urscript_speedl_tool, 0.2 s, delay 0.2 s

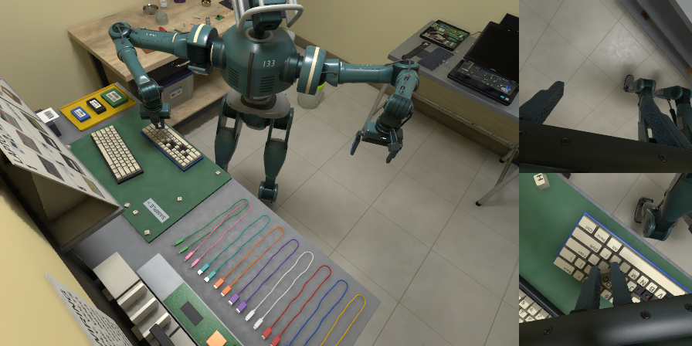R -350 942 938, -3 98 18, 99 1 11, 15. L 432 756 669, 0 100 0, -97 0 24, 110. Base. Camera 1825, 6 80 60, 100 -8 0

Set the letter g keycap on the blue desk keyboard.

speedl(in_tool([-0.138, 0.042, 0.004, 0.22, 0.02, -1.16]), a=5) # right
rq_move(230) # right
speedl(in_tool([0.000, 0.000, 0.000, 0.00, 0.00, 0.00]), a=5) # left
rq_move(0) # left
set_base([0.000, 0.000, 0.00])
